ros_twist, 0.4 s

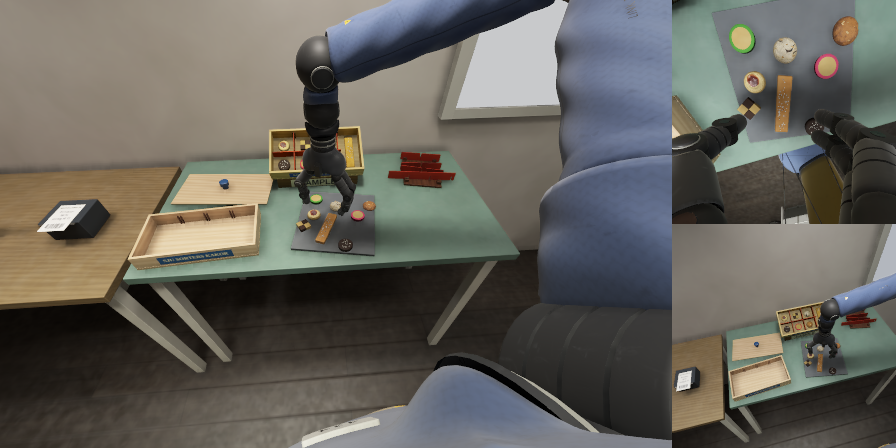R 662 -250 125, -1 -1 -100, -68 -74 1, 89, tips 0 -61 177, 15 50 178, -15 50 178. Base. Camera 129 -40 631, 63 -29 -72, -42 -91 0

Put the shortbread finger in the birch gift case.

twist: {linear: {x: 0.010, y: -0.007, z: -0.078}, angular: {x: 0.00, y: 0.00, z: 0.00}}
gripper: {position: 0.058}
thumb: {thumb_x: 0.000, thumb_y: 0.026, thumb_z: 0.000}
index: {index_x: 0.000, index_y: -0.035, index_z: 0.000}
middle: {middle_x: 0.000, middle_y: -0.035, middle_z: 0.000}
cmd_vel: {linear: {x: 0.000, y: 0.000}, angular: {z: 0.000}}
